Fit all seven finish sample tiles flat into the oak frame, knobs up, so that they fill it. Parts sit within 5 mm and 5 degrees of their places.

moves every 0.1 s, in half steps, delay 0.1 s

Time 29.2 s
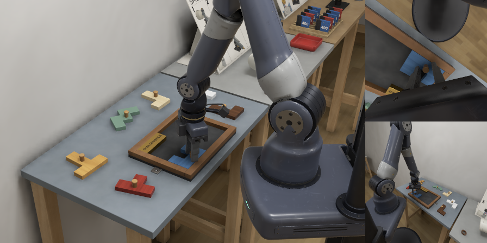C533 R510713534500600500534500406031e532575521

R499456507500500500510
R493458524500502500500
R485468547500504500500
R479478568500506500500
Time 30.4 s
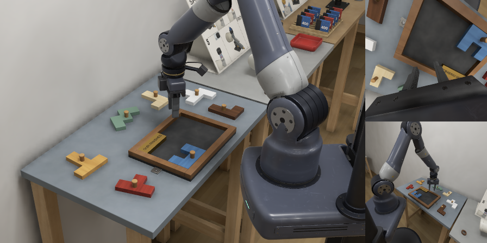C533 R495704580500600500521500402041e533582539

R469500595503508500500
R469500595501508499500
R469500595500508500500
R469500595501508501500
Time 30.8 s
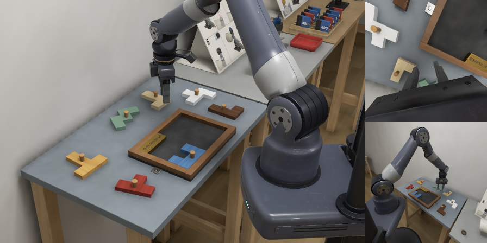C533 R488704601500600500515500401041e529592551

R471504591501506501500
R473510583501506501500
R479520568501506501500
R484528548
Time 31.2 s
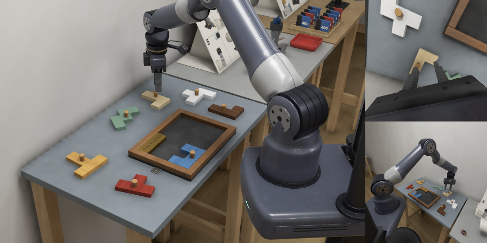C533 R482707620500600500510500401041e525605561

R492526528
R497512509
hold
hold
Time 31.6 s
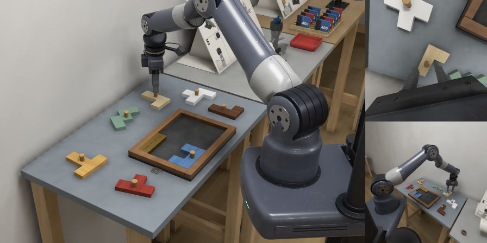C533 R481711624500600500510500400041e524610564

R501498499500502500500
hold
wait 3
R500496497
hold
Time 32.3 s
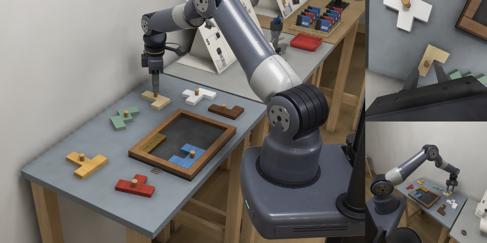C533 R481711624500600500509500400041e524610564

hold
hold
R501514496
R501530496
R500532497
